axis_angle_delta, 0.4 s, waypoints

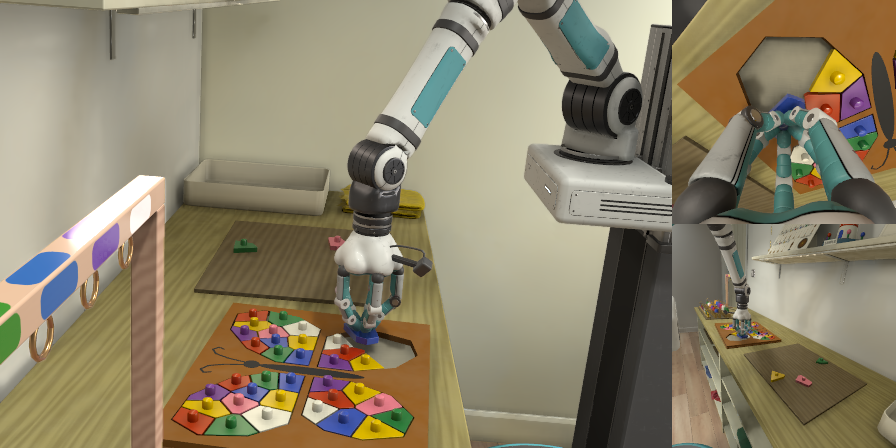R 475 352 812, 0 0 -100, 100 1 0, 8, tips 0 -12 146, 11 -4 146, 7 10 146, -7 10 146, -12 -4 146. Base. Camera 493 1521 1313, 3 -96 -28, -100 -5 7

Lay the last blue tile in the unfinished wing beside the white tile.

position: 0.0 0.0 -0.4; rotation: 0.06 0.46 0.88 0.4; gripper: 0.0; thumb: 0.0 1.2 -0.7; index: -1.7 0.5 -1.1; middle: -1.1 -1.5 -1.1; ring: 1.0 -1.3 -1.0; little: 1.7 0.5 -1.1
base: 0.0 0.0 0.0
